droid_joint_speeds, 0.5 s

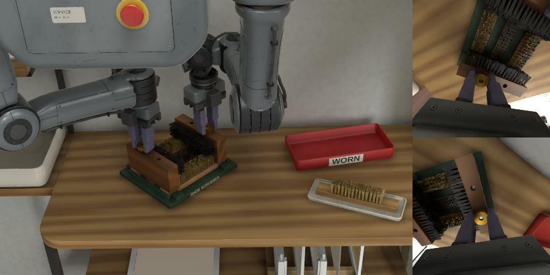R joints 4 -2 -10 86 -70 -91 -143, 388 -105 114, 0 0 -100, 68 -73 0, 27. L joints 0 4 -52 94 71 -93 131, 310 45 115, 0 0 -100, -50 -86 0, 27. Torso joints 604. Base. Camera -925 -236 985, 82 8 -57, 7 -100 -5

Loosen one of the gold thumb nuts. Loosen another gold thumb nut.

[-0.01, 0.00, 0.00, 0.01, 0.03, 0.00, 0.04, 0.59, 0.00, 0.00, 0.00, 0.01, -0.03, 0.00, -0.04, 0.59, 0.000, 0.000, 0.000, 0.000]
